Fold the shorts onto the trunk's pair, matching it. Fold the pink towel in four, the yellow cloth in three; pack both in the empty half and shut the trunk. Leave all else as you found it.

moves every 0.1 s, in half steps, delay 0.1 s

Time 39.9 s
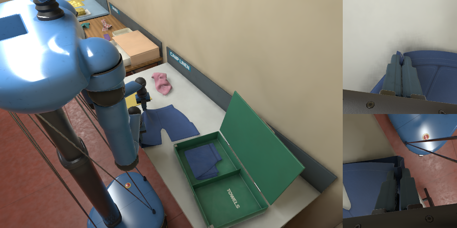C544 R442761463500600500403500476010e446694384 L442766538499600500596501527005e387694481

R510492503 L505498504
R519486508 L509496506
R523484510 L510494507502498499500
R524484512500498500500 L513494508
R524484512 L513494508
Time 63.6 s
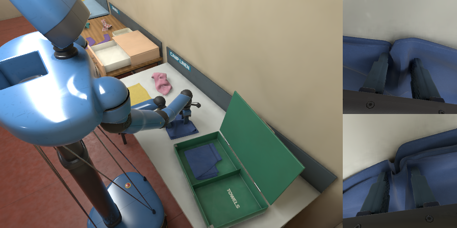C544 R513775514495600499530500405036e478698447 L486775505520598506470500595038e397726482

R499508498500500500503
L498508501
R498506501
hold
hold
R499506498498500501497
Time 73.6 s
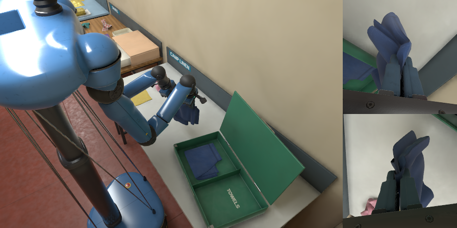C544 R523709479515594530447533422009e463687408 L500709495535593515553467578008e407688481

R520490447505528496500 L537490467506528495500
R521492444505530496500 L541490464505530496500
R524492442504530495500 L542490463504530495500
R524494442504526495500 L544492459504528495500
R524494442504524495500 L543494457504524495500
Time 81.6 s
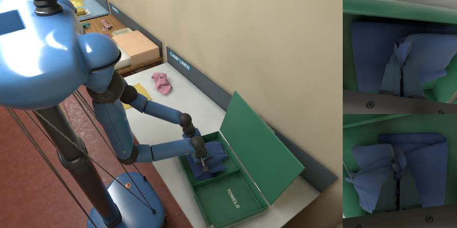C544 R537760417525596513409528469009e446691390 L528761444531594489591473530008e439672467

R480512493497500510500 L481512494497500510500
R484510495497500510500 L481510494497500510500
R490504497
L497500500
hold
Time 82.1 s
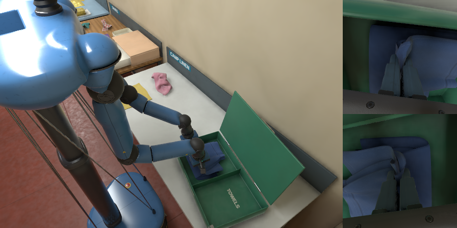C544 R532763415517598511407520468009e446691390 L523763442524596487593481531008e439672467

hold
R497500500 L497502500
R496504498 L494506499
R493508498 L493508498
R493508498 L493508498
R493508498500500497500 L492508499
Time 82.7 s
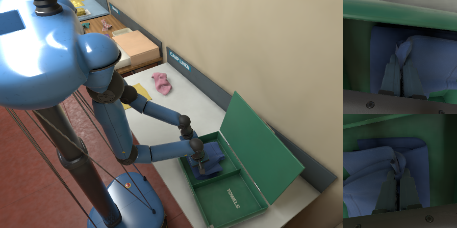C544 R531764415517598511407520468009e445691390 L523764442524596487593481531008e439672467

R493508498 L490508497
R493508498 L490508497502500499500
R493508498 L492508499
R490508497 L493508498
R490508497 L493508498
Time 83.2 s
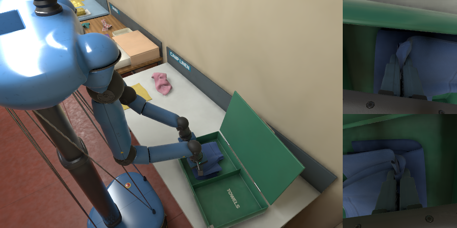C544 R530766414518598511407521468009e443691389 L521767441525596488593480531008e437673466

R493508498500500500500 L493508498500500500500
L493506498
hold
hold
R499502498500500500536 L497504500498500501537
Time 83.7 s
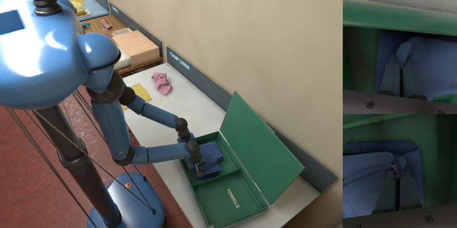C544 R528768414519598511408522468009e442691389 L520768441526596488593479531008e436674466

R497500500 L494504499
R497498500500500503500 L494502499500500503500
R494498499 L492502499
R496496498500500503500 L492500499498500504500
R496496498 L496494498498500504500
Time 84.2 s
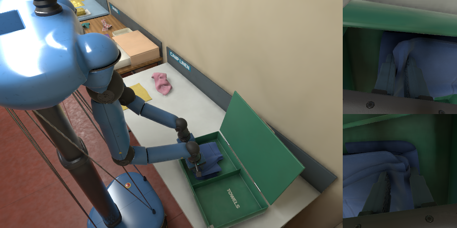C544 R528768414518598511407521468039e442691389 L519768441525596488593480531026e435675466

R496494498500500503500 L496494498
R494496499498500504500 L496496498500500503500
R497496500 L496496498
hold
hold
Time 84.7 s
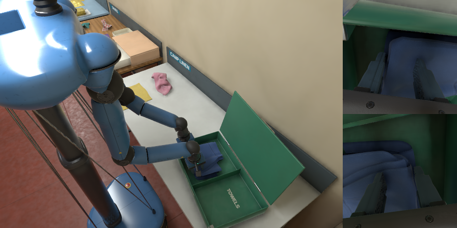C544 R526767413516598510407518468045e442691389 L518767440522597487593483531045e435675466

hold
R500482500500500500515 L501478502500500500515
R500466500 L501458504
R501454502 L500446507
R504448505 L498442511
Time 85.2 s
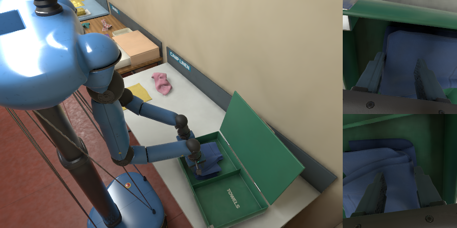C544 R527762413516598510407518468045e441691389 L518761441522597487593483531056e432677467

R506442505497500502500 L503438520505500506500
R512438503496502505500 L506436531510498510500
R520438500495502506500 L510436543512498513500
R526440498493500508500 L514442552512498513500
R528446497493500508500 L518450557511498512500
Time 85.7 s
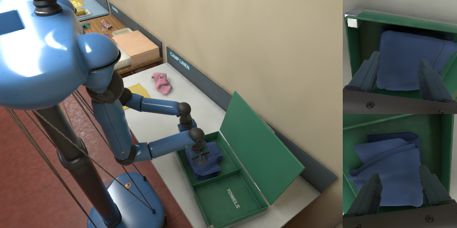C544 R530745414512599507406514469060e444691390 L519743449515599494594487531060e432678469

R529452495493502508500 L515458559511498512500
R526458495495502506500 L514466555510498510500
R522466496496500505500 L513474548508498507500
R513482498 L506486528
L502494509501500502500
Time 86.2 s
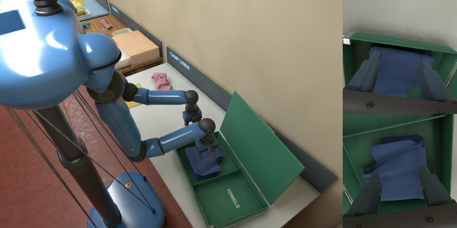C544 R537733413507600502405507469060e456690393 L523734464507600502594492532060e439673472

hold
hold
hold
R500500500
B500502500
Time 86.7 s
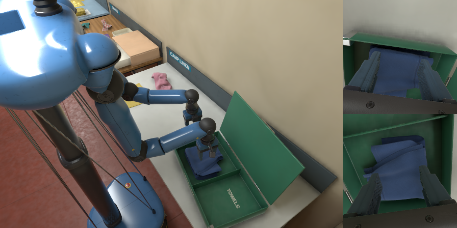C544 R537733413507600502405507468060e457690393 L523734464507600503595493532060e440672473

B500509500
B501519500
B501529500
B501538500
B501546500
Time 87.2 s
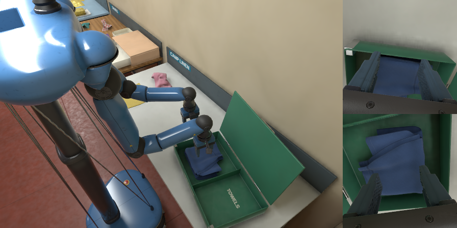C544 R531734422506600503405507469060e451690403 L517734473506600503595493532060e434672483

B502552500
B502557500
B502561500
B502563500
B502563500
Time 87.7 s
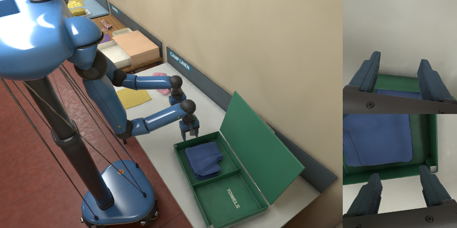C544 R516734447506600502405507468060e437690424 L502734498507600503595493532060e420672504

B502562500
B502559500
B502555500
B502548500
B502541500
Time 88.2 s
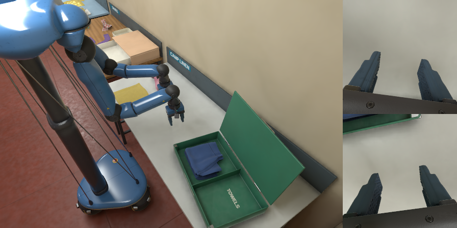C544 R498733476507600502405507468060e420690453 L484734526507600502595493532060e403672532

B501533500
B501524500
B501514500
hold
hold
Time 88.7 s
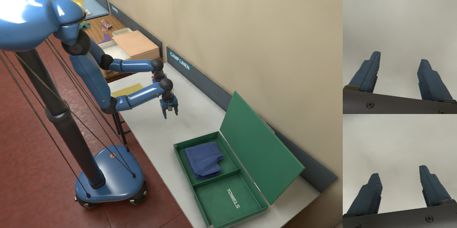C544 R491733488507600502405507468060e411690466 L477734538507600502595493532060e394672546

R501506514 L495502516500496500510 B500500500
R496508538502498499500 L487502542500492497500
R491508554 L481502557499488496500
R489506561 L478500564498488497500
R491508562502498499500 L478500567498488497500
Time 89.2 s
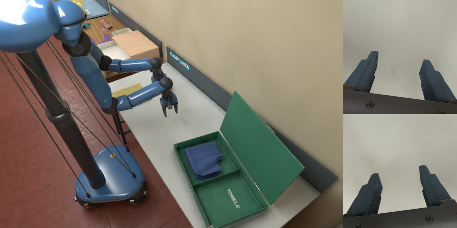C544 R490735496507600503406508468060e411690468 L474734547509600502592491538070e390675550

R494512562 L478502567499486496500
R494514565503498500500 L479504571499484496500
R491514572503496500500 L476504578499484496500
R489514581 L472502589499484496500
R488514590503498498500 L470502596499482496500
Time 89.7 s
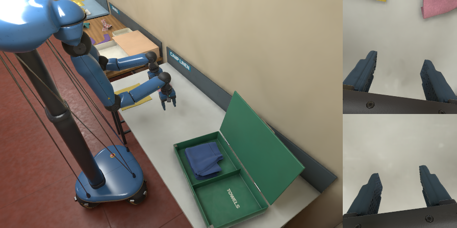C544 R488739514507600504407508465060e414689472 L468735567513599502585488551070e382680557

R487516592503496498500 L468504600498480494500
R488516594 L466504601498480494500
R488516594504498499500 L467502603498480494500
R490516593504496499500 L469502601499480496500
R490516590 L468504597499480496500
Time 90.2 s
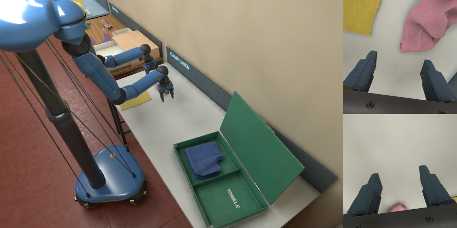C544 R484744543509599506408510463060e421686484 L458736598518598503572485568070e374683567

R489514588502498499500 L471502595500480493500
R490514583503498498500 L470502590501482494500
R491514577504496499500 L471502585499484496500
R490512570 L475502576499484496500
R491510564502498499500 L479502571499484496500
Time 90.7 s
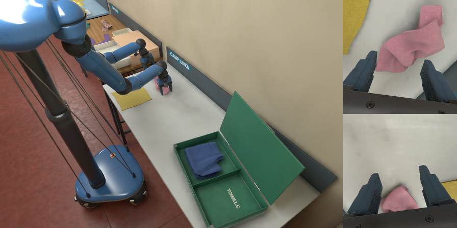C544 R482748564509599508409512461060e426681496 L451736621522597505560483578070e371683573

R492508559502498499500 L481500564499486496500
R494508555 L482500559500488497500
R493508550503498500500 L481502554500490497500
R495506544 L483500548500490497500
R496504525502498499500 L489498528
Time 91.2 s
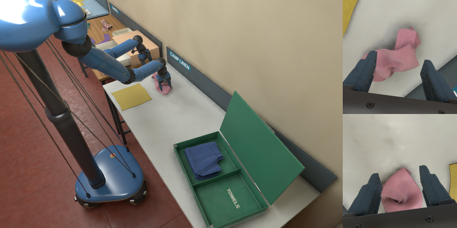C544 R480751579509599509410512459060e431672509 L446737638525597506550482585070e371681580

hold
L500500500500500500500
L500498497
hold
hold
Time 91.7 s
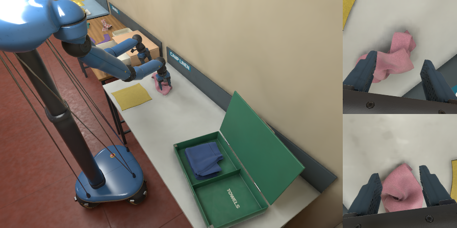C544 R480751581510599510410513459060e432670512 L445737640525597507548481586070e371680582

R499494496503502500490 L500502500504504495470
R499488486504502499500 L501504502508510491500
R499486478504502499500 L502502499512512489500
R499486478506502501500 L503500498512512486500
R498484477506504501500 L500502497512514486500
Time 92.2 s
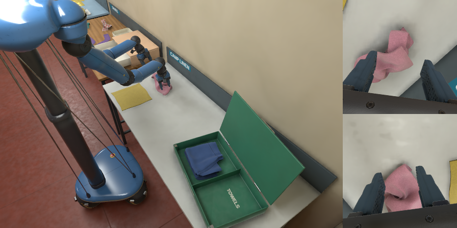C544 R480749578510599513409515461050e429674507 L445738640532594511553473581067e368682580

R498482477506504501500 L502502499514516485500
R498482474507502502500 L503504498515516484500
R500480473508502501500 L502506499516516481500
R499478468508504501500 L502504499517518480500
R497476467508504501500 L503502498519520478500
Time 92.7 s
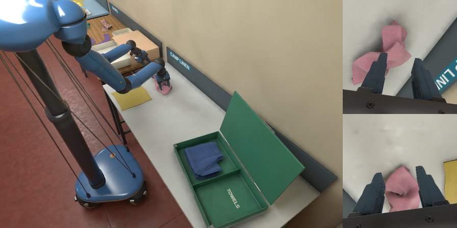C544 R479744571510598520408516464050e425680497 L446739640549586517558454567040e361686574

R499476466510504500500 L505502496519522478500
R499476466510506500500 L502504496519522478500
R499476466508506501500 L502504496520522477500
R497476467508504501500 L502504496520522477500
R499476466508504501500 L502504496519522478500
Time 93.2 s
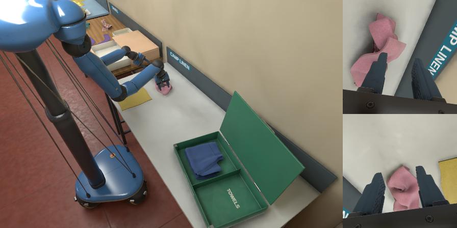C544 R479737562510595528406519470050e420685487 L447740639569570519558431544040e354688569

R499476466508504501500 L501504494519522478500
R499476468508504501500 L502502496517520480500
R498480471508504501500 L502502496516518481500
R498482474508502501500 L502500496517516482500
R499482476507502500500 L501502494515516484500
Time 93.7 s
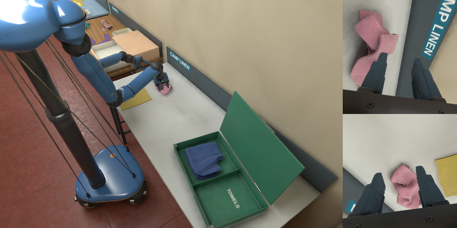C544 R479731553510593536405520475050e415688479 L447741638584552515549415521040e351689568

R500484477506502501500 L499502496512514486500
R500486480506502501500 L499498496510512490500
R498486481506504501500 L500498497506508495500
R500488483 L502498499
R500492490
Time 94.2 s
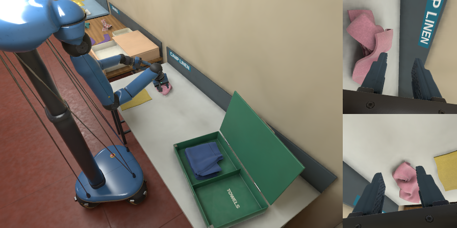C544 R478726547511591541404521479050e412689474 L448741637590543510542410508040e351689569

hold
hold
hold
R500504500 L500504500
R500518500e499518498 L500516500e499518498
R499534498e499536498 L500532500e499536498
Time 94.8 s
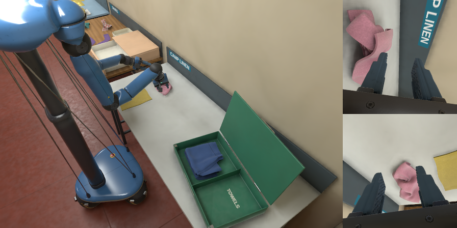C544 R478726546511591540404521479050e411689473 L448741637590543510542410508040e351688570

R499544498e499544498 L499546498e500544500
R501548502e499542498 L500550500e501540502
R501550502e499542498 L498548501e501540502
R500542500e499542498 L500542500e500542500
R499530498e500542500 L500532500e498542497
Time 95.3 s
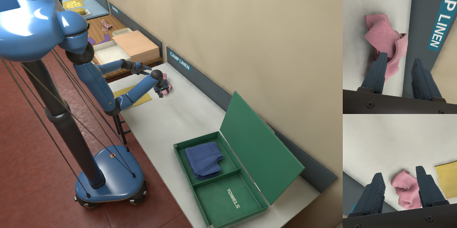C544 R479738546511591540404521479050e411700473 L448753637590543510542410508040e351699570

R499514498e500528500 L500514500e496528495
hold
hold
hold
hold
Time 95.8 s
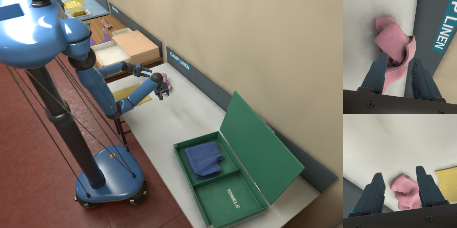C544 R478742546511591541404521479050e411706473 L448757637590543510542410508040e351705569

L498492501
L500484503500500503500
L501480504
L504480505500498503500
L505484506499498506500
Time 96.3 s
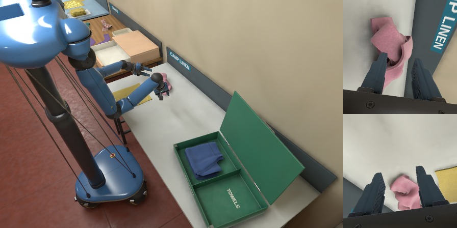C544 R478742546511591540404521479050e411706473 L448755637589544510543410508040e351705569

L510490507
L517496510
L523500510
L519510506
L514518502
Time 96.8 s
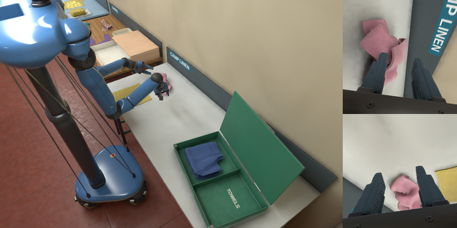C544 R478742546511591540404521479050e411706473 L451752640588546511545411509040e353705571

L512516499
L513508498
L514504499
L513502500
L508500501
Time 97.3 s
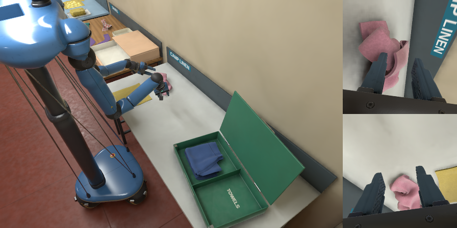C544 R478742546511591540404521479050e411706473 L455756640588546511545411509040e356703574

hold
hold
hold
L504500499
L510500500
L516500501
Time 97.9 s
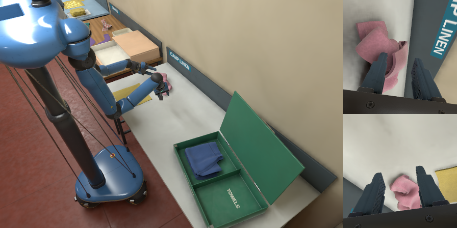C544 R478742546511591540404521479050e411706473 L457756640588546511545411509040e357703575

L517500500
L518500501
L517500502
L516498501
L512500499
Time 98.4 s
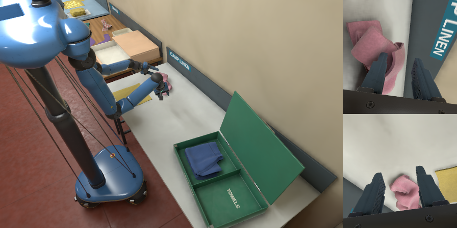C544 R478742546511591540404521479050e411706473 L462756640588546511545411509040e360702577

hold
hold
L500498500
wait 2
L507498502
L512496503
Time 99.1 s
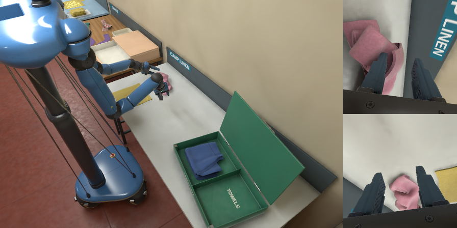C544 R478742546511591540404521479050e411706473 L463756640588546511545411509040e361701578

L515494504
L512496503
L507498502
hold
L500498500
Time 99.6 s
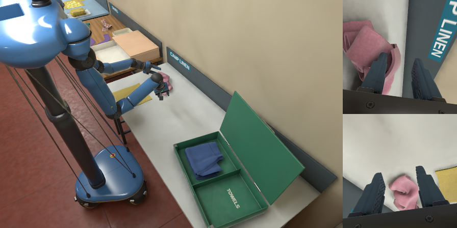C544 R478742546511591540404521479050e411706473 L466755641588546511545411509040e364700579

hold
L500498500500500500460
L500500500
hold
L502500499
hold
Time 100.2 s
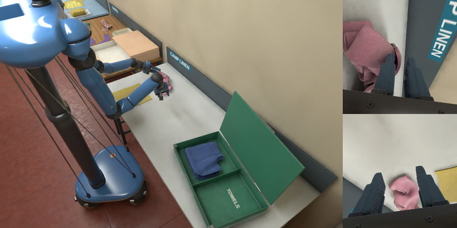C544 R478742546511591540404521479050e411706473 L466755641588546511545411509012e364700579

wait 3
L500500500
L503500500
L503500500
hold
L502500499
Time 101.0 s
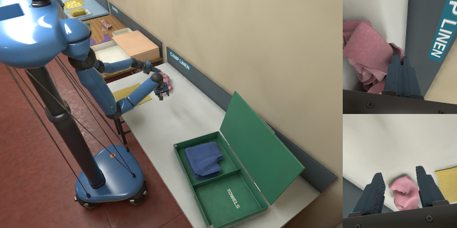C544 R478742546511591540404521479050e411706473 L467755641588546511545411509003e364700580

L503500500
hold
L500500500
hold
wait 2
R499498496503500500500 L498480497500500503500
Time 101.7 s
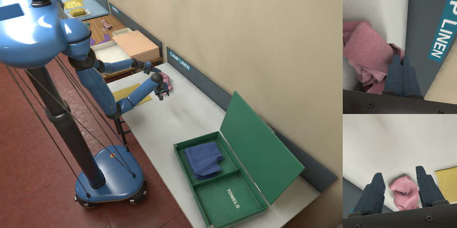C544 R478742546511591540404521479050e411706473 L467755641588546511545411509003e365700580

R499498488 L498462494498498504500
R498498484502500499500 L500454490
R500496483503500498500 L499452486498498501500
R501496484 L499450486498498504500
R500498483503500500500 L501448484498498504500
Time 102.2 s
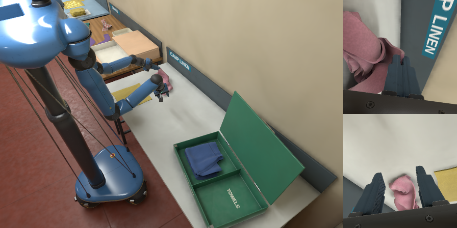C544 R478742543512590543405522480050e409707471 L467746639587548511547412511003e362702576

R498498481503500500500 L504444482497498502500
R500496480503500498500 L504442479497496502500
R500496477503500498500 L504438475498496504500
R499496476 L504434472498498504500
R499496476504500499500 L507434467497496502500
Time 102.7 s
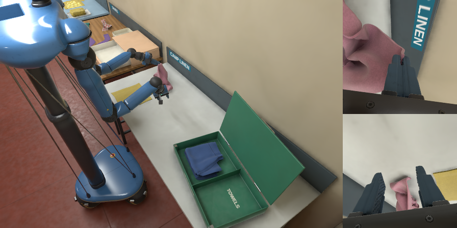C544 R478741538512588545405523480050e406707468 L468730634585552513550414514003e359703572

R498496474504500499500 L509434463497496502500
R500496473504500499500 L512432456497496502500
R500496473504500499500 L514432449497496502500
R498496471504500499500 L518434444497496502500
R500494473 L518434441497494502500
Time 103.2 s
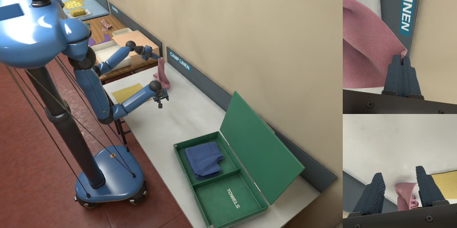C544 R478740531513586549405525481050e402707465 L470712622583554515552416518003e360704568

R500496473503500498500 L518438441497494502500
R498496474503500498500 L518442441497496502500
R499496476504500499500 L517446442497496502500
R499496476504500499500 L516450445497496502500
R499496478 L515456446
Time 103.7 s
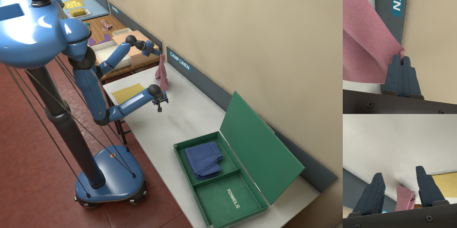C544 R478739523514584552405527482050e398707463 L475695606581556518552418523003e366703566

R500496480502500499500 L513460450
R500498480503500500500 L509464453
R498498481503500500500 L509466456
R498498484502500499500 L507470457
R499498486502500499500 L509474458
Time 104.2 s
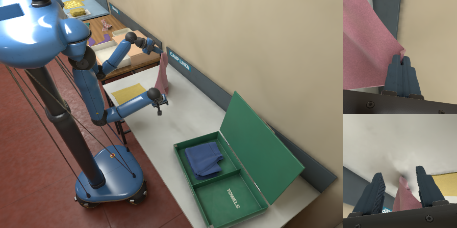C544 R478738517515583554405528483050e394707462 L479684591580557518552418524003e373701563

R499496486503500500500 L508476461
R499496486503500500500 L506478465
R501498492502500499500 L503486478
R500500497
hold
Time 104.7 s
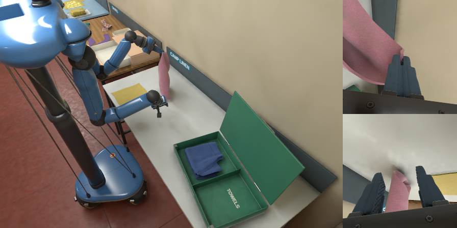C544 R478738514515582556406529483050e393707462 L480679583580557518553418524003e376700561

hold
hold
hold
R500498500 L500498500
R500488500e500488500 L500488500e500488500
